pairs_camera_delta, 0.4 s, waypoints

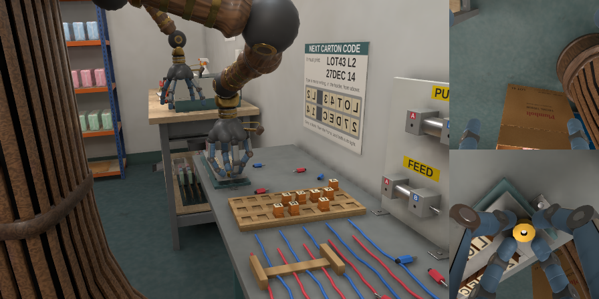R 21 69 1121, 6 96 29, -96 13 -25, 34, tips 0 -26 179, 27 0 179, 0 27 180, -26 0 179. L -201 -227 1609, 5 95 30, 93 7 -37, 195, tips 0 110 179, 110 0 179, 0 -110 179, -110 0 179. Base. Camera 1271, -5 -95 -30

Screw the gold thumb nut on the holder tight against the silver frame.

R: position x=+1 y=+0 z=+1 rotation rx=-2.4 ry=-43.6 rz=-12.9 grip=-8 thumb thumb_x=+0 thumb_y=+5 thumb_z=+0 index index_x=-4 index_y=+0 index_z=+0 middle middle_x=+0 middle_y=-6 middle_z=+0 ring ring_x=+4 ring_y=+0 ring_z=+0 | L: position x=+0 y=+0 z=+0
